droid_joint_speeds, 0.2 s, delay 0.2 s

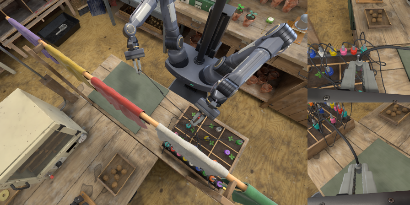R joints -6 -4 -14 106 28 52 105, 451 -210 294, 51 57 -65, 75 -66 0, 10. L joints 7 2 14 106 156 -25 3, 537 218 293, 75 -15 -64, -20 -98 0, 11. Torso joints 507. Base. Camera 782 189 1018, -28 -26 -92, -59 81 -5

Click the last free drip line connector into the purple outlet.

[0.00, 0.00, 0.01, 0.00, -0.01, -0.01, 0.01, 1.00, 0.01, 0.00, 0.00, 0.00, 0.02, 0.00, -0.02, 1.00, 0.000, 0.006, 0.293, -0.01]
